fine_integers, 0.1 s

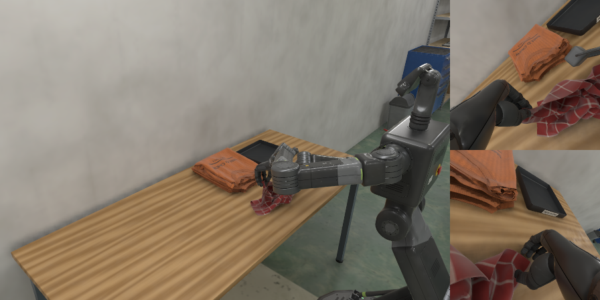R 535 -88 22, -1 0 -100, 80 -60 0, 34, tips 15 23 124, 21 71 125, 4 71 125, -13 72 122, -27 74 109. L 521 167 149, 0 0 -100, -100 9 0, 0, tips 14 -45 124, 21 -53 126, 2 -48 126, -13 -47 122, -28 -49 110. Base. Camera -275 1353 992, 60 -68 -43, -74 -67 2
53464,-8789,2164,-28081,-14024,80,3364,1506,2259,12428,2077,7104,12515,433,7144,12512,-1276,7171,12156,-2739,7397,10916,52056,16732,14923,21157,-23183,-40,0,1430,-4510,12411,2139,-5258,12628,249,-4800,12576,-1265,-4677,12175,-2798,-4854,10964,0,0,0

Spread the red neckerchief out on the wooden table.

53417,-8716,2009,-28081,-14020,68,3380,1524,2311,12439,2080,7138,12551,432,7170,12512,-1280,7198,12160,-2727,7465,10915,52064,16735,14919,21145,-23191,-41,0,2024,-8219,10172,1884,-2903,11482,560,-3561,11854,-1265,-4671,12176,-2789,-4851,10964,1,0,0
